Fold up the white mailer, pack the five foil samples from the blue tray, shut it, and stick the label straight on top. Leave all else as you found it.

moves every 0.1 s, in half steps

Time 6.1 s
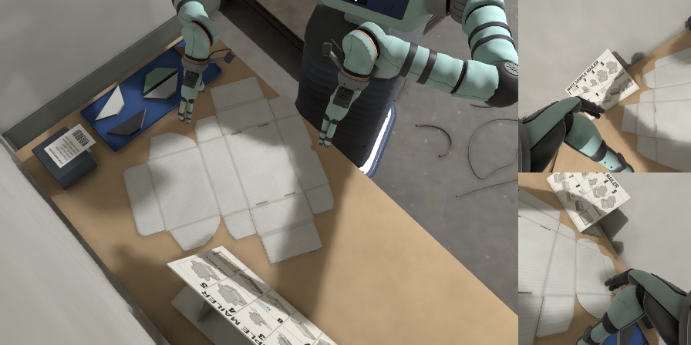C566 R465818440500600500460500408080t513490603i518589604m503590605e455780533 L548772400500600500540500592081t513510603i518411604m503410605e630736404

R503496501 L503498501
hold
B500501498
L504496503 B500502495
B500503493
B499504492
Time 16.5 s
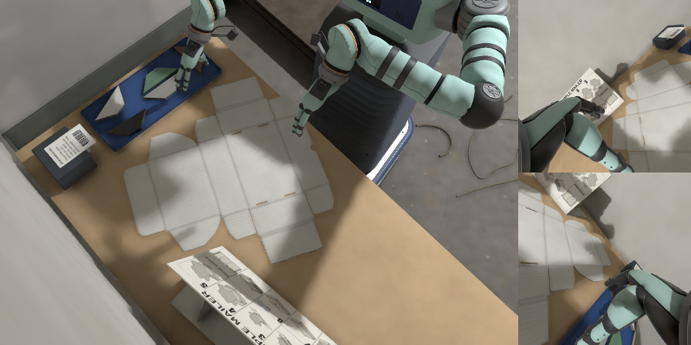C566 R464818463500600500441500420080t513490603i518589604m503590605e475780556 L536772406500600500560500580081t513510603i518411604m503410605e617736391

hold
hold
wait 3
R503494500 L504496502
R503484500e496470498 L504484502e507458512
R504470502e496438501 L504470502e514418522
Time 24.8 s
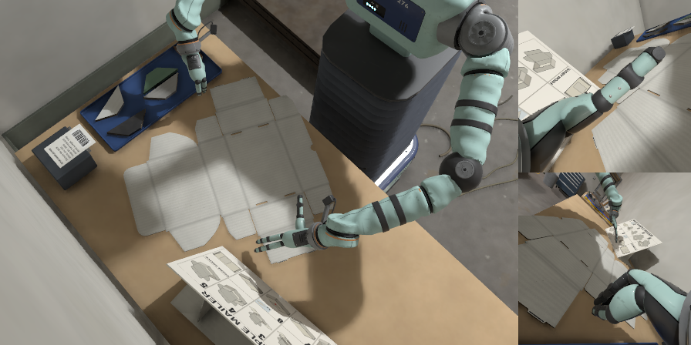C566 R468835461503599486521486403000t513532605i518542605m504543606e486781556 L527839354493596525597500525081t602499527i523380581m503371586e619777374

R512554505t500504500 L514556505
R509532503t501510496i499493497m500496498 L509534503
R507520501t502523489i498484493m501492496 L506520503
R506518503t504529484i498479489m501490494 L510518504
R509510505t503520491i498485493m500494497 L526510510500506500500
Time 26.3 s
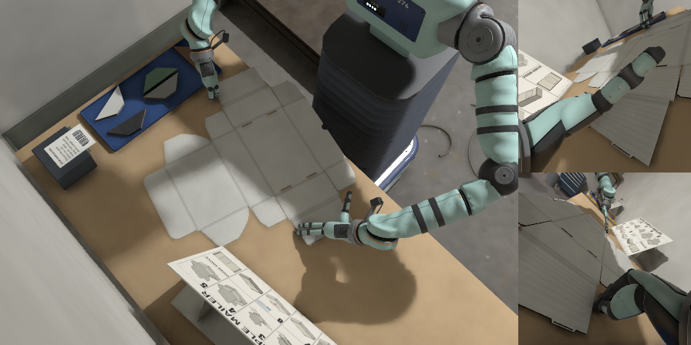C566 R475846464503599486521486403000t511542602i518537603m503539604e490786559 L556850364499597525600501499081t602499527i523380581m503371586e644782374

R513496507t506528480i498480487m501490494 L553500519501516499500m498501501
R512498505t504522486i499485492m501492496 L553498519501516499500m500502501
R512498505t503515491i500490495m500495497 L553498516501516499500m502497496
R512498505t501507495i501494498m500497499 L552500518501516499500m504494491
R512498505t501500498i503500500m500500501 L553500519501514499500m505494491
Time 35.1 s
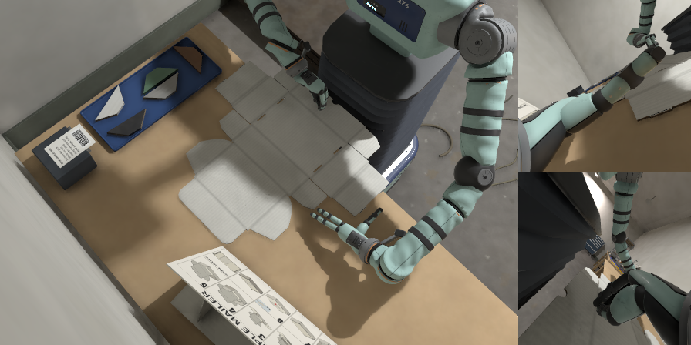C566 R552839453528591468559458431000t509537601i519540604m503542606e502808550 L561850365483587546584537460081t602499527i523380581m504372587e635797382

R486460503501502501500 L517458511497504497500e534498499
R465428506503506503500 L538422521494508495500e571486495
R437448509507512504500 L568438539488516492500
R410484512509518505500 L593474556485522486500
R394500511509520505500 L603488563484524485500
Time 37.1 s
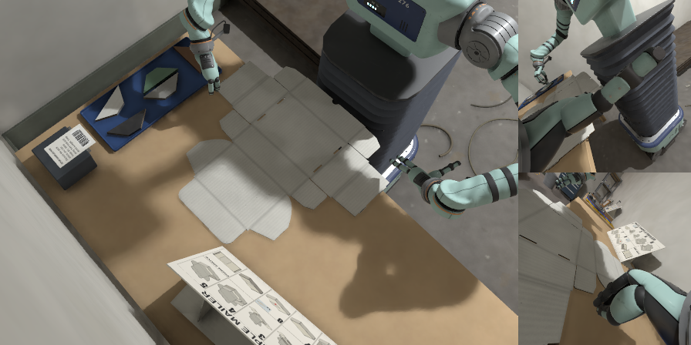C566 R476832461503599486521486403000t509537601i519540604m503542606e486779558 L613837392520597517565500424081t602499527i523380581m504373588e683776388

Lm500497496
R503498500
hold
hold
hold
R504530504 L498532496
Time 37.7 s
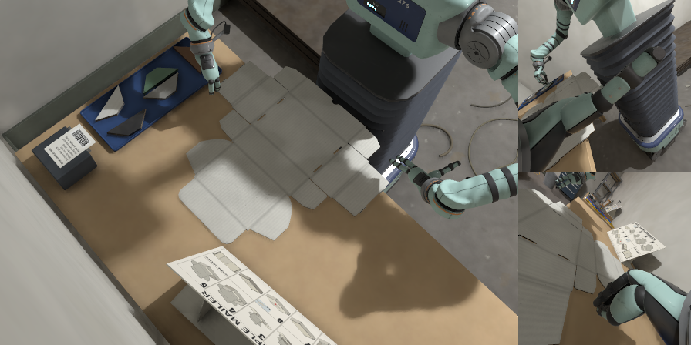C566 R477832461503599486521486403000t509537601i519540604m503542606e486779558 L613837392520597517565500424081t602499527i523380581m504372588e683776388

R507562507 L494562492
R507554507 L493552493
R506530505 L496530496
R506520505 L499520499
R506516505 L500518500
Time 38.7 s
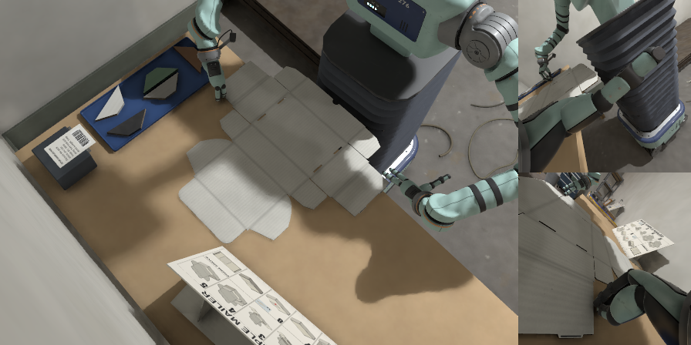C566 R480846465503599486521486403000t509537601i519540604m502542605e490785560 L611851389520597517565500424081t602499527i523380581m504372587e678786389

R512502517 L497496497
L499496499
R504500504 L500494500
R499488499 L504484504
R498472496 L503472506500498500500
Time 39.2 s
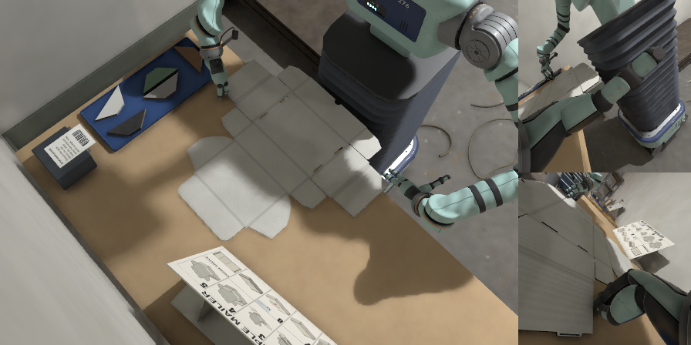C566 R481845466503599486521486403000t509537601i519540604m502542606e490784562 L610850388520597517565500424081t602499527i523380581m504372587e678785388

R517444494499496499500 L477464490504494504500
R545430493496490499500 L447464469509490508500
R580450487491484497500 L425484458513484512500
R604480482487480493500 L412504454516478515500
R615492482488476492500 L409512454516476515500
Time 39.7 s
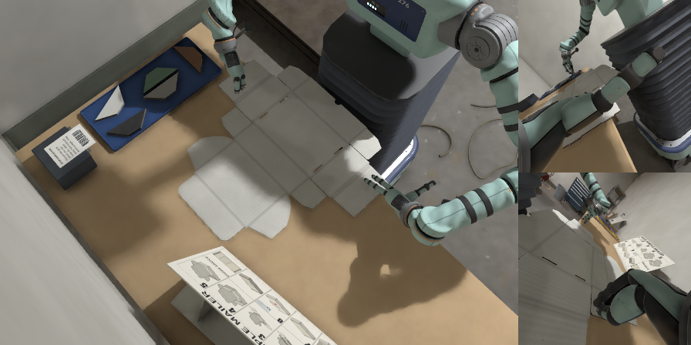C566 R497833463507598481531480407000t509536601i519540604m502542606e489781563 L595845381509595528573513433081t602499527i523380581m504372587e667789384

R620494483488476492500 L408512455516476515500
R618494482486476492500t499500500m501498499 L408512455516478515500
R618494481486476492500 L408514455516478515500
R618494481487476493500e523562472 L408514455513476515500
R617494483488476492500m500498499e527566465 L415512459512476514500
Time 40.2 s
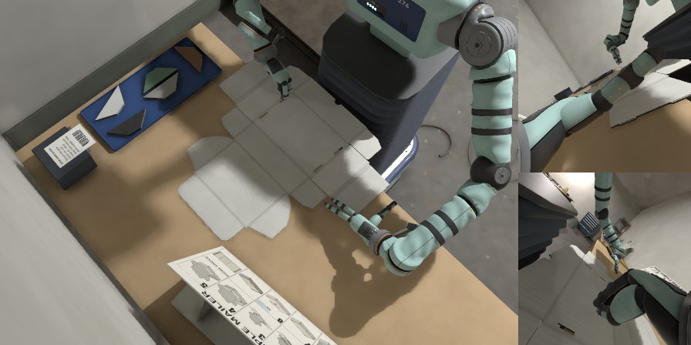C566 R529832457518594472549467419000t509536601i519540604m503542606e494794558 L568849368490589544582533453081t602499527i523380581m504372587e642798383

R617496483487476491500 L448508476507484510500
R608502483487478493500 L481502494
R572522490491486497500
R532542497497494497500
R509532503
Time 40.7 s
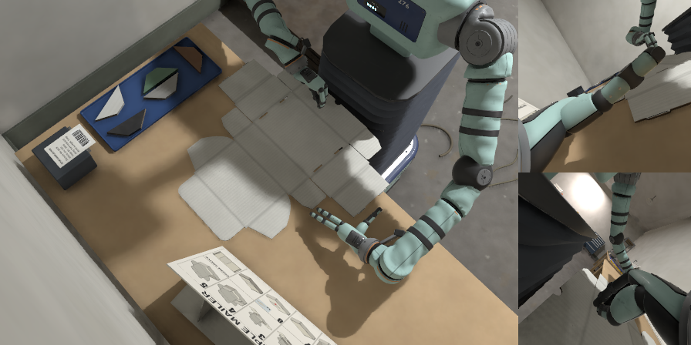C566 R552837453527591468559458431000t509537601i519540604m502542606e502807550 L561850365483587546584538460081t602499527i523380581m504372587e634799383

R500510503
hold
hold
R501514501 L497518500
R501532501 L496536499
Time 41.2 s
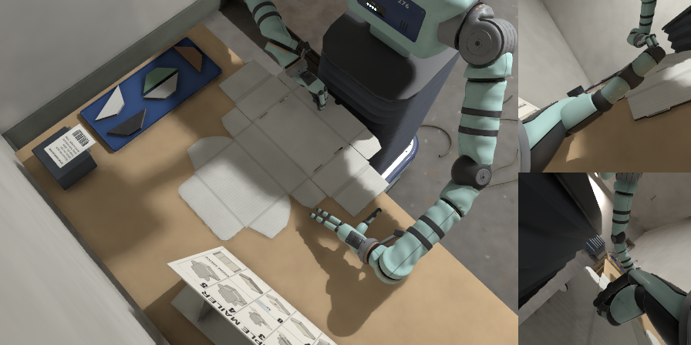C566 R552840453528591468559458431000t509537601i519540604m502542606e502808551 L561852365483587546584538460081t602499527i523380581m504372587e633799383

R500530500 L496524502
R500520500 L499506501499502499500
R501516501
R501514501
R501508501 Lm500499498
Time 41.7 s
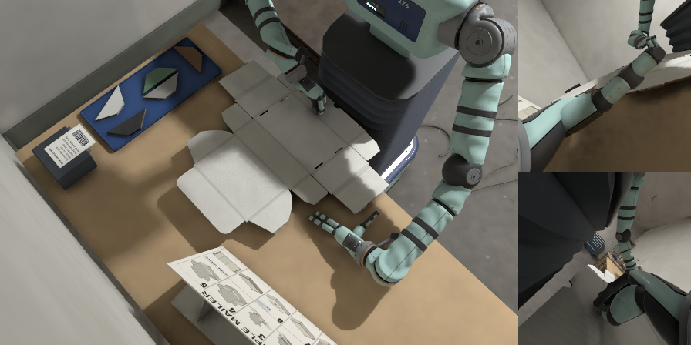C566 R552847453528591468559458431000t509537601i519540604m502542606e504810550 L560855365483587546583537459081t602499527i523380581m504371586e629800384

L496496504
R500500503 L467500518
L437504532
L422502540
L421496541
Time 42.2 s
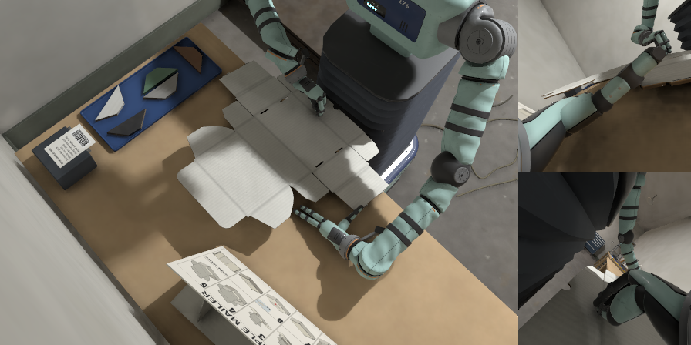C566 R552847453528591468559458431000t509537601i519540604m502542606e504810551 L549856370484587546583537459081t602499527i523380581m504373588e621801386

L436496533
R501498501 L457496523
R501492501 L478496512
R501484501
R500478500 L500496503
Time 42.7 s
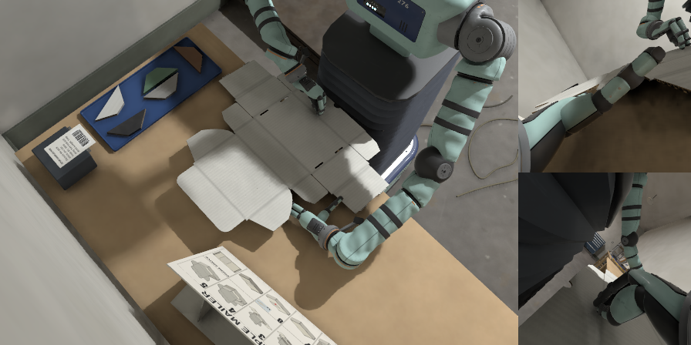C566 R552846453527591468559458431000t509537601i519540604m502542606e504809551 L538856376484587546583537459081t602499527i523380582m504373588e613800388

R497470500497502500500 Li500499500
R476456497490512499500e498490517
R449446491484522496500e500484533 Li499499499
R420460486477532495500e506484541
R406482484472536495500e511488541 Li499500499
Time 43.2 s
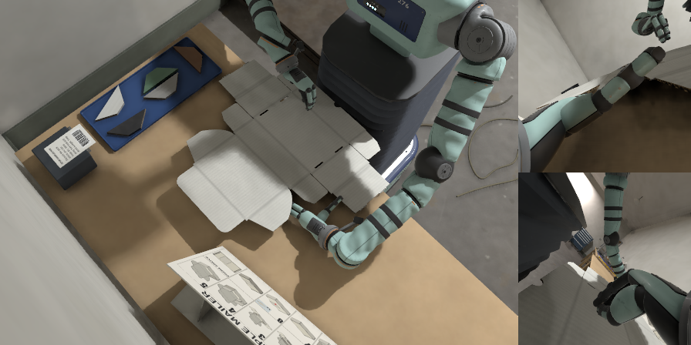C566 R541836450524586455547449428000t509536601i519540604m502542606e503806557 L538856376483587546583537459081t602499527i522379581m504373588e613800389

R427508487476528497500e514496526 Li500500499
R460526493487518499500e513504509 Li501500499
R483534498494510500500 Li502500500
R497534500 Li503500500
R501534501 Li503500501
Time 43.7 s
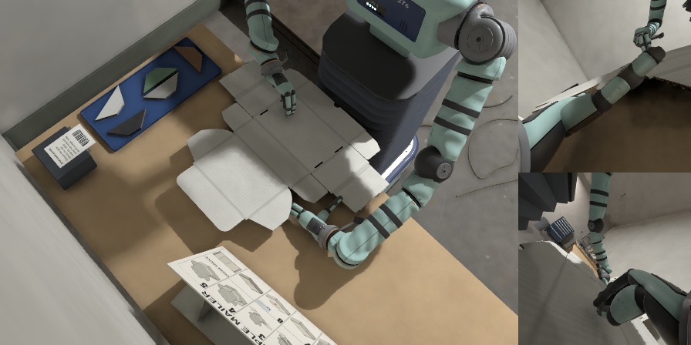C566 R530842448517579442535440428000t509536601i519540604m502542606e507807560 L538856376484587546583537459081t602499527i523379581m504373588e613800389

R501532501 Li501500501
R500520503i500498500m501497499 Li499501502
R501510501t501501500i499496499m501495498 L501496501i498501501
Rt501501501 Li497498497
Rt502501501 Li498494492
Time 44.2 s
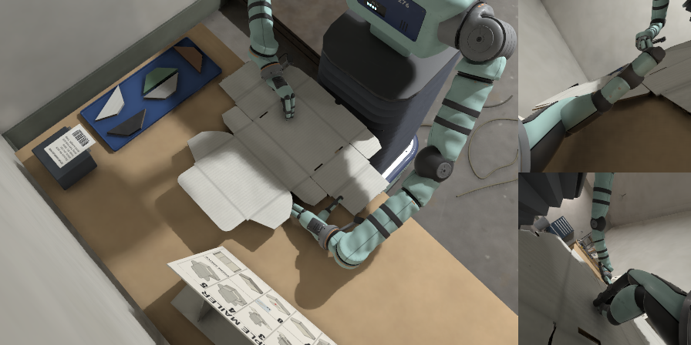C566 R530845448517579441535439429000t509539601i519540605m503544606e510809560 L538856376484587546584537459081t602499527i522382585m504373588e613800389

Li499494492
R503512500t503501501 Li502494492
R503516500 Li504495492
R503516500 Li506495492
R504516498 Li507495492
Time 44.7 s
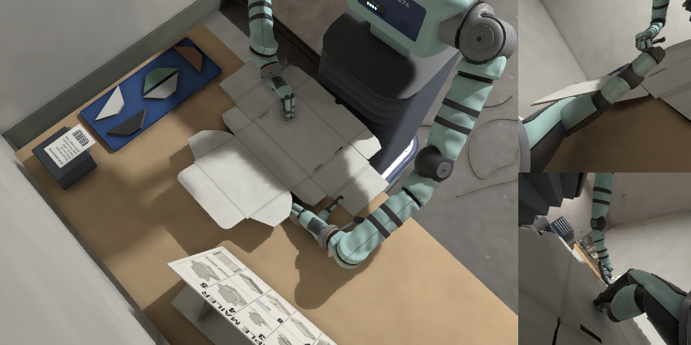C566 R529846448517579441535439429000t509541601i518540605m502545607e511810561 L538856376484587546584537459081t602499527i522378579m504373588e612800389

R504518498 Li507495492
Rt504500501 Li505495492
Li502496492
Li498497495
Li494497496
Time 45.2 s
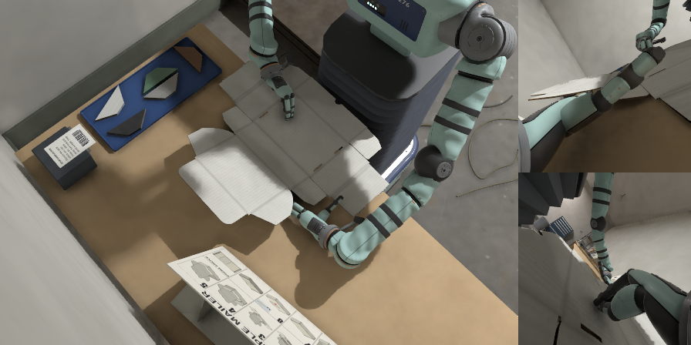C566 R529846448517579441535439429000t509541601i518541605m502545607e511810561 L538856376484587546584537459081t602499527i526375575m504372588e612800389

Li492498496
Li493499498
Li496504505
L501494499i502510512
L500480497497508500500i508513515
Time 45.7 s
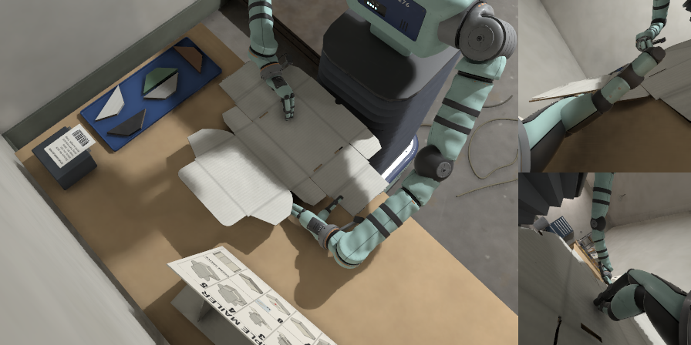C566 R529846448517579441535439429000t509541601i519541605m502545607e511810561 L538856376484587546584537459081t602499527i517378579m504372587e612800389

L501464496494518500500i512514513
L504450496493524502500i514509507
L508440500493526502500i513499497
L516438509494524503500i508486485
L523442516494522503500i498484484e540488477
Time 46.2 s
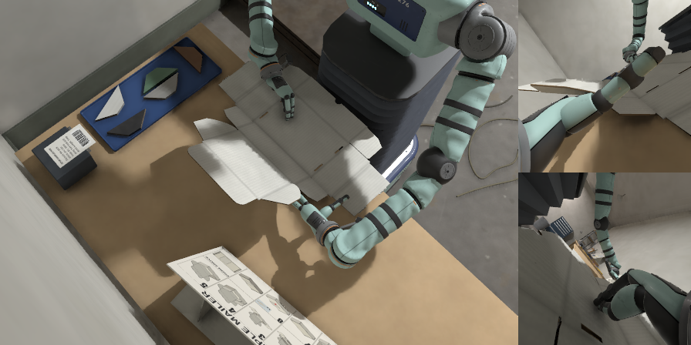C566 R529846448517579441535439429000t509542601i519541605m502545607e511810561 L539845375491590543574535443081t602499527i531392592m504372587e613795384

L531456529492520500500i487484483
L535476538490516499500i486486481
L533492538487514502500i485490483
R503518497 L524502533486512503500i494495491
L517510529486512503500i505503507
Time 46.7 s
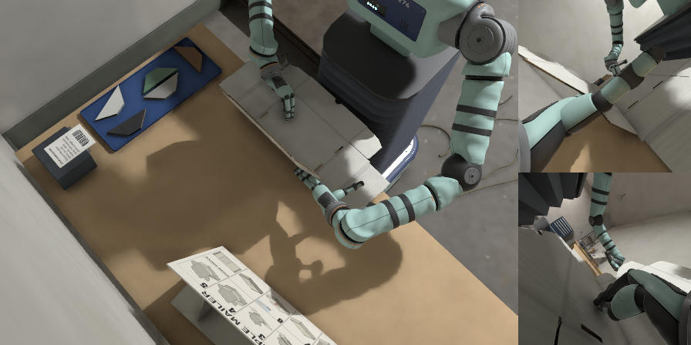C566 R529846448517579441535439429000t509542601i519541605m502545607e511810561 L548838384497595532564527428081t602499527i509371566m504372587e627796381

L515514525487512502500i515509516
L513508518489510503500i514513520
L513502515490510505500i514515518
L513498512489510506500i513518516
L515498511489508506500i514511508
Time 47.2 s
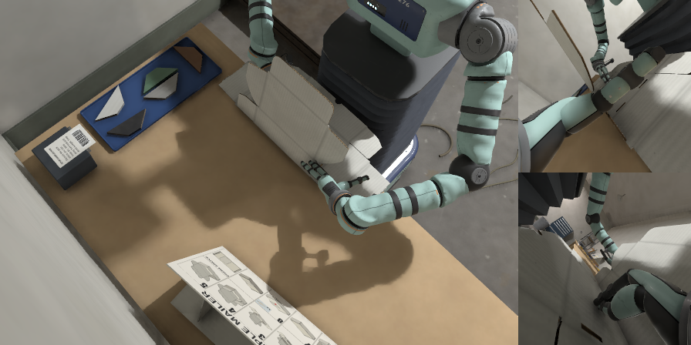C566 R529846448517579441535439429000t509542601i519541605m502545607e511810561 L551840389495597522557521420081t602499527i523385588m504372587e632798382

L516498509490508505500i513501498
L515500511492508503500i506494492
L515500511494508495500i498490489
L516500509495506487500i488487486
L510498507498502490500i486487483
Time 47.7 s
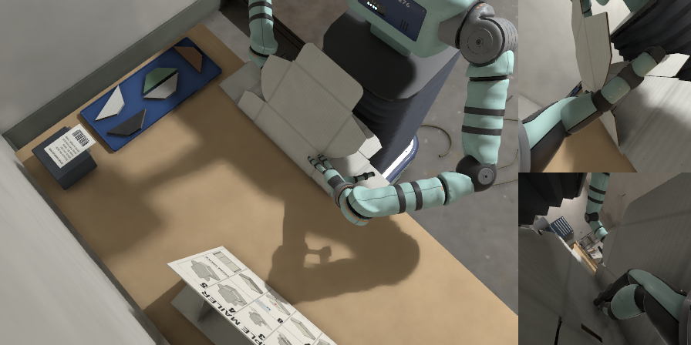C566 R529846448517579441535439429000t509542601i519541605m502545607e511810561 L556840391499599516553514416081t602499527i526379580m504372587e636797381

L501498501501500496500i485492488
L491498492504498504500i490498496
L481498482507494510500i500506510
L475500480512490505500i512512518m501494492
L477500478515488498500i514514519m501496494
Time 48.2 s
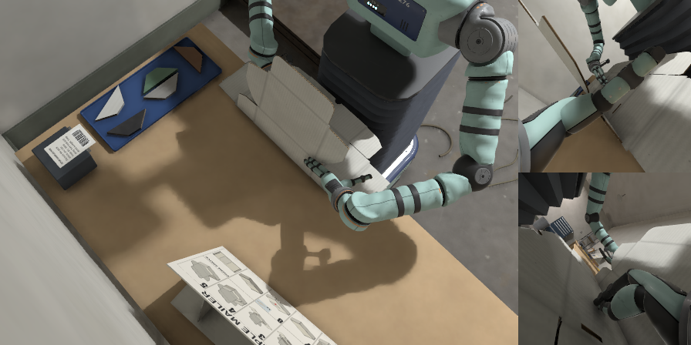C566 R529846448517579441535439429000t509542601i519541605m502545607e511810561 L552840389496598522556520420081t602499527i515376577m503370585e633798382

L479492475515488495500i514515516m501499499
L483486474515490495500i514510508m500503504
L482486472517490497500i513498495m500503504
L482488472515490498500i506494493
L487490482508494500500i493492493
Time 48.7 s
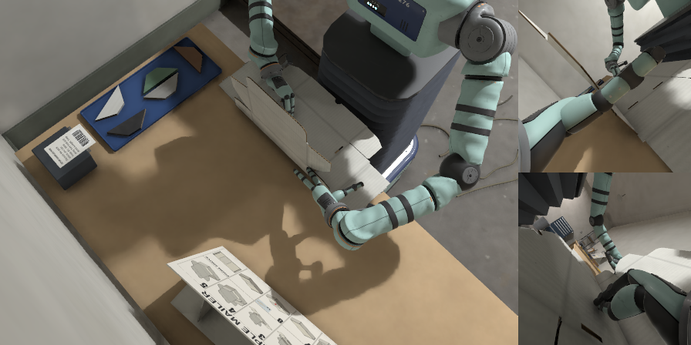C566 R529846448517579441535439429000t509542601i519541605m502545607e511810561 L547838383497594535564529429081t602499527i533389590m504371585e624795381

Li485492492
L501498499i485492492
Li485494491
Li489495491
Li497495492
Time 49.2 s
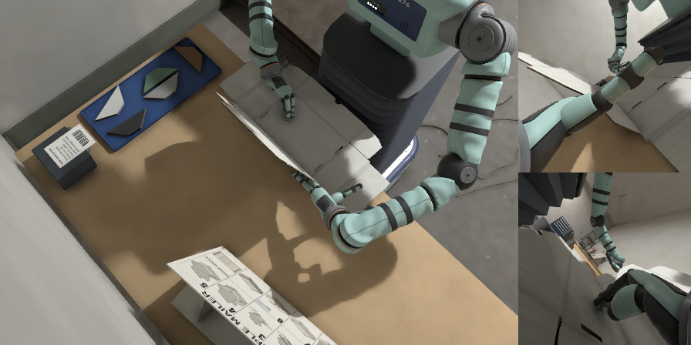C566 R529846448517579441535439429000t509542601i519541605m502545607e511810561 L546837382497593537565530431081t602499527i513380581m503371585e624795381

L499500499i507495493
Li512496496
Li515497495
Li517496492
Li515497491
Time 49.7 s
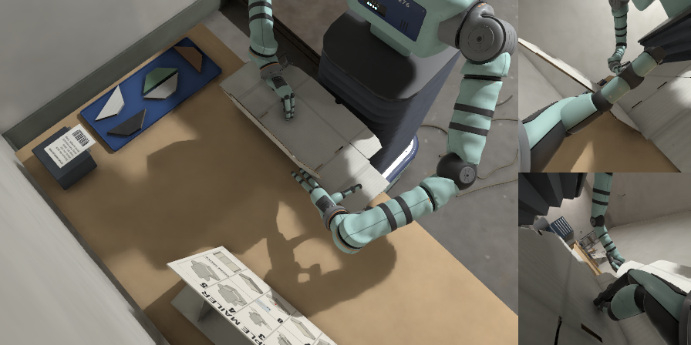C566 R529846448517579441535439429000t509542601i519541605m502545607e511810561 L546838382497593537565530431081t602499527i527376577m504371585e623795381

Li509497491
Li498497495
Li486497497
Li484499500
Li484502503
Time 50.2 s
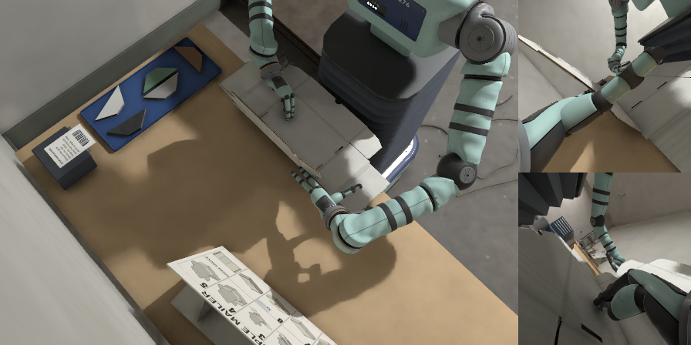C566 R529846448517579441535439429000t509542601i519541605m502545607e511810561 L546838382497593537565530431081t602499527i522373573m504371585e623795381

Li486504504
Li493504504
R503520497 Li503503504
Li508501503
L507500493i511499499
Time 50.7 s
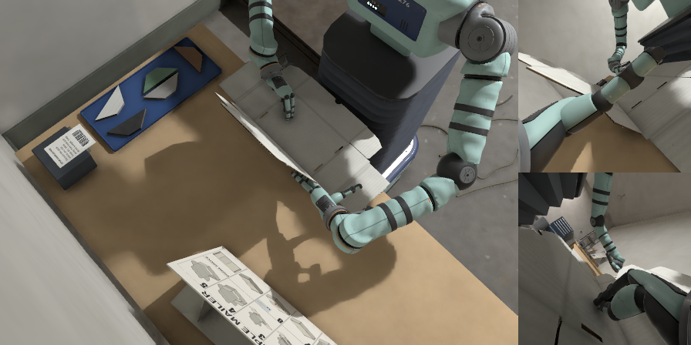C566 R529846449517579441535439429000t509542601i519541605m502545607e511810561 L546838382496593537565530431081t602499527i515380582m503371586e623795381

L535508459497500500500i515495493
L567518425493500502500i516497492
L585522415492500503500i508500497
L592520427492498503500i497502502
L596518482493492505500i492501502
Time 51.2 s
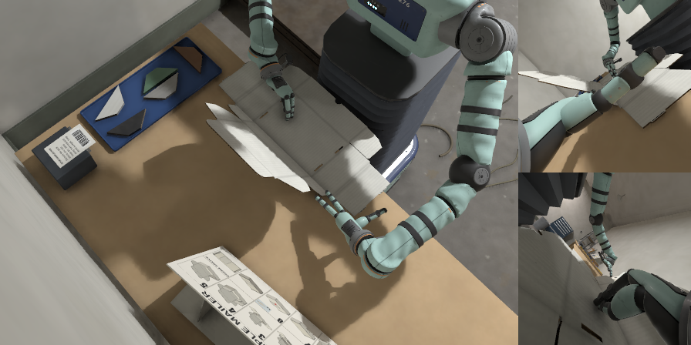C566 R529846448517579441535439429000t509542601i519541605m502545607e511810561 L564842365494594532565528430081t602499527i531378579m504371586e631793379

R503516497 L598516542495488509500i493500501
R506500497 L593512579496486510500i496499499
R505482494506498503500 L587508594500484511500i498499499
R504468484516490506500 L584506600502484513500i499500500
R503462473529482513500t503501500i499499499m501497498 L584508603502486513500e625496580
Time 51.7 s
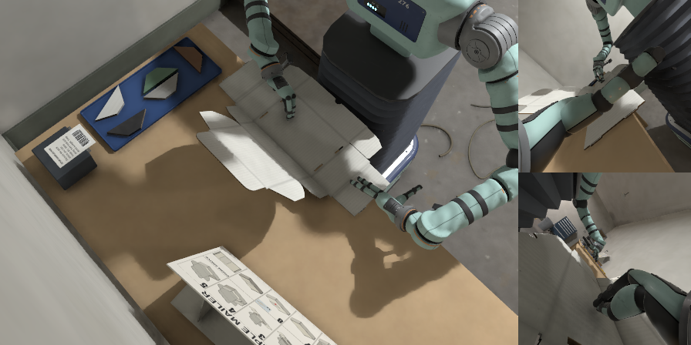C566 R530843446517582446539444427000t510539603i518539604m503543606e503806557 L588846383481594527572532439081t602499527i523379581m504371586e672798393

R503476467539478517500m501497498 L584508603500486511500
R503492462543476518500t503503500i499498499 L584510603499486513500
R503500462544476517500t504506498i499495498m501495497 L576514606501484514500
R502506466540478516500t504507498i499494498m501494497 L562518610501484517500
R501514479526484510500t504508497i499493497 L533530615498482520500
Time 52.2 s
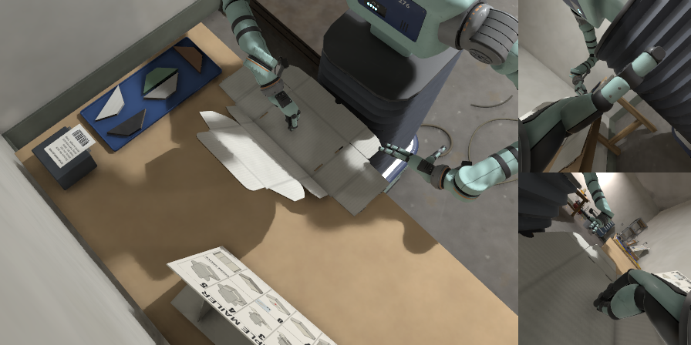C566 R531842438511598484561481423000t510540603i518540605m504544606e489799531 L609850411465591522576541449081t602499527i523379581m504371586e699796422

R501520493512492505500t503500500i500498499m500496498 L503542617495482520500
R500524500t502497500i501500500m500497498 L477556604495484517500
R500524503501500501500t502498500 L458568581495488514500
R499522504m500498499 L432566541497494509500
R499522504503500500500t502505498i499496498m500496499 L418554506
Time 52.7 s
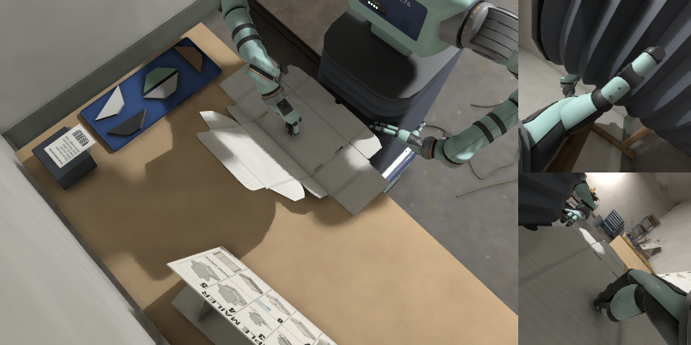C566 R531845436508599489564487425000t510539602i519540605m503543605e489799526 L600866434449585512575551457081t602499527i523379581m504371586e693809451

Rt504514494i498490495m500493498 L446528494
Rt504515493i498489495m500493497 L481506496500500497500
Rt504515493m501493497
Rt505515493i499489494
R494520503t506516492i499488494m502492497
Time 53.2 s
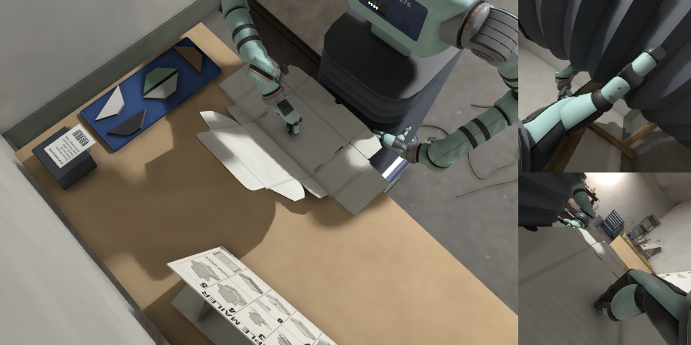C566 R531845436509599490565486425000t510541602i516538604m503542604e489799526 L594870434450586512575550457081t602499527i523379581m504371586e688814449

Rt506517492
Rt505518491i499487493 L497498500
Rt505519490m501491497
Ri498487492
Rt505520489i498486492m501490496
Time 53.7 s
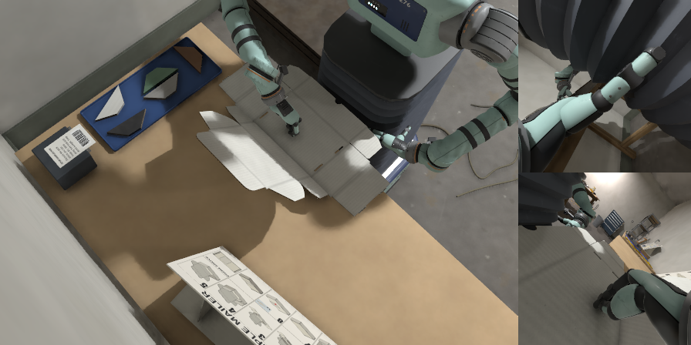C566 R531845436509599490565487425000t511541602i517537604m505542604e489799525 L593870433450586512575550457081t602499527i523379581m504371586e688814449

Rt505521488
Rt506522487i498485491
Rt506522487
R495522506t506523486i498485491m502491496 L496498499
Rt506520488i498487492m502492497
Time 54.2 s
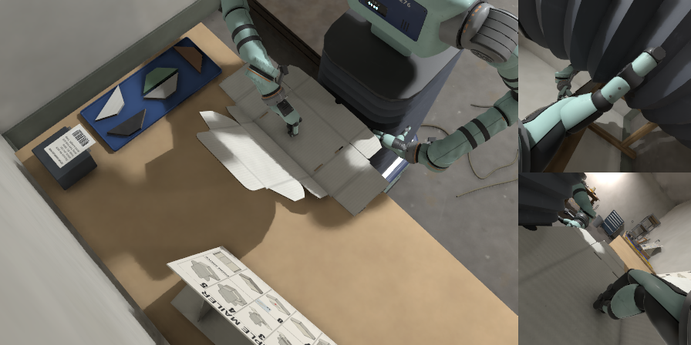C566 R531845436509599490565487425000t511543601i517536603m504541603e489799525 L593870433450586512575550457081t602499527i523379581m504371586e688814449

Rt503513493i500491496m501494498
R497522506t501506497i501497499m498497500
Rt500499499i502502501m498499501
Rt503511494i501493497m500495499
Rt505524484i498485491m501491496 L499498499
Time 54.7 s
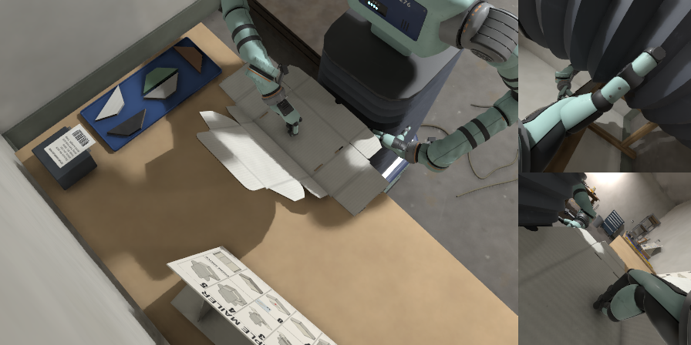C566 R531845436509599490565487425000t509541601i516536603m502540603e489799526 L593870433450586512575550457081t602499527i523379581m504371586e688814449

Rt506529480i499481487m502490495
Rt508529480m501488495 L500480497498502496500
Rt507530480i499483488m500487495 L503450497500506489500e523482475
Ri499486490m500488495 L500432494498508482500e525478455
Rt507529480m500487495 L490428490496510480500e515480437
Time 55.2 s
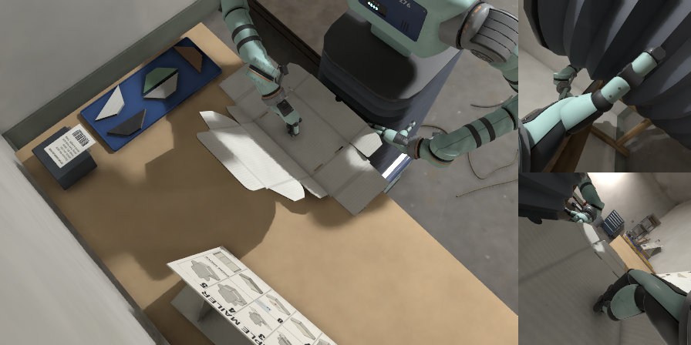C566 R531846436508599490565487425000t511543601i516531600m504541603e489799526 L594860432460591513578541453081t602499527i523379581m504373588e692811443

L478428488495510479500m500499498e499488422
L470432483496510477500m499495493e480496410
L462438473496512477500m498494491e461502395
L458444466495514476500m497494490e443498385
R496522504 L456456459494516478500m496495491e432494388
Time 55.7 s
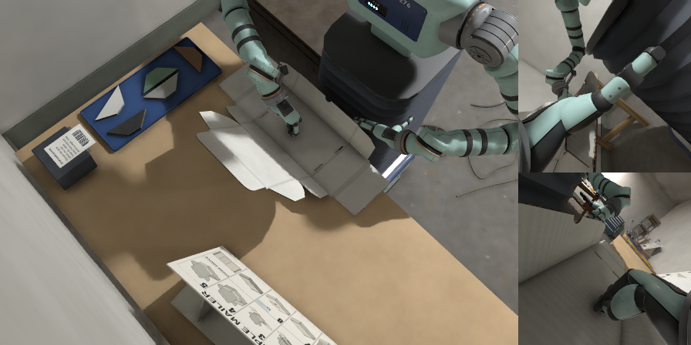C566 R531846436508599490565487425000t511543601i516531600m504541603e489799526 L588845427479597511579523443081t602499527i523379581m505370583e685809418

L454468455494516483500m495496495
L455480458495514487500m493501502
L458490461495510490500m492506509
L462498465496506493500m490507509
L468504470496502493500m490507508
